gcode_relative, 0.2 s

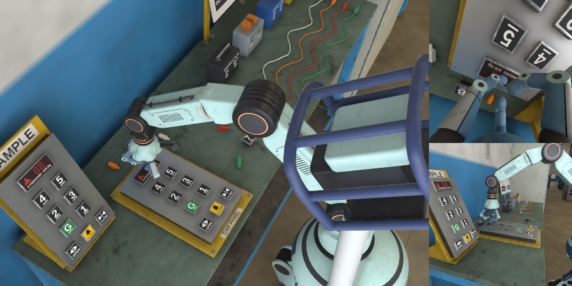R 551 97 58, 1 1 -100, 2 100 1, 13, tips 0 5 142, 16 10 108, -16 9 108. Base. Camera 11 674 1263, 28 -51 -81, -86 -50 2

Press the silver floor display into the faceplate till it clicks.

G91 G1 X0.5 Y-0.4 Z10.1 A0.0 B0.0 C0.0 S12.9
M100 (thumb) 0.0 -1.6 0.9
